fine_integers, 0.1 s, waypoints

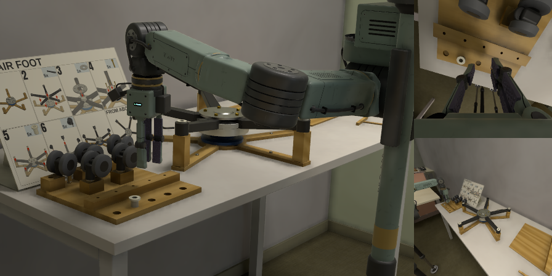R 576 299 101, 0 -1 -100, 33 -94 1, 34. Base. Camera -387 1250 513, 62 -74 -26, -76 -65 3
57615,29863,10102,30900,5281,27,3400,0,0,0

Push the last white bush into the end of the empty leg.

55555,34200,8202,31055,5449,-167,3400,-32,43,1
